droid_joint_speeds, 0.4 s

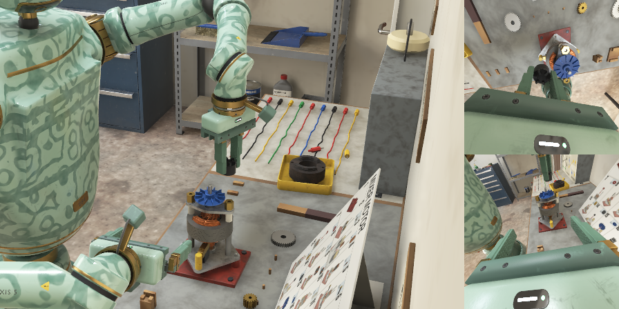R joints 60 72 -63 102 -50 75 -111, 432 -223 211, -4 95 -30, 100 5 0, 110. L joints 120 22 -109 100 135 -92 76, 467 68 216, 0 0 -100, -41 -91 0, 31. Torso joints 303. Base. Camera 818 -995 823, -27 84 -46, 95 32 2

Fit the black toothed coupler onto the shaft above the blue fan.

[0.00, 0.00, 0.00, 0.00, 0.00, 0.00, 0.01, 0.00, 0.24, -0.37, -0.11, -0.15, 0.27, 0.15, 0.92, 0.89, 0.000, 0.000, 0.000, 0.000]
